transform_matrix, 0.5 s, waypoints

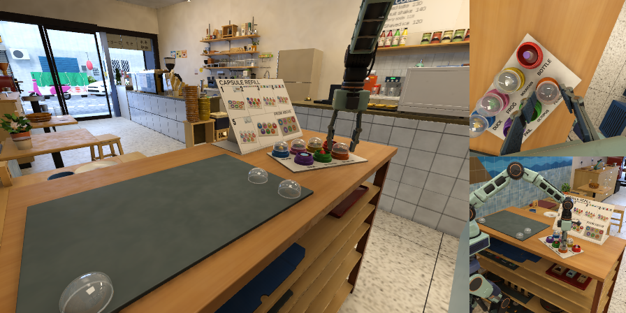R 412 -450 54, 0 -1 -100, -85 -53 0, 58. Base. Camera 135 304 272, 69 -63 -35, -67 -74 1
matrix: 0.528 -0.849 0.003 0.412 -0.849 -0.528 -0.006 -0.450 0.007 0.001 -1.000 0.054; gripper: 0.058
base: 0.000 0.000 0.000

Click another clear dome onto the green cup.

matrix: 0.528 -0.850 0.005 0.412 -0.849 -0.528 -0.006 -0.447 0.008 -0.001 -1.000 0.078; gripper: 0.066
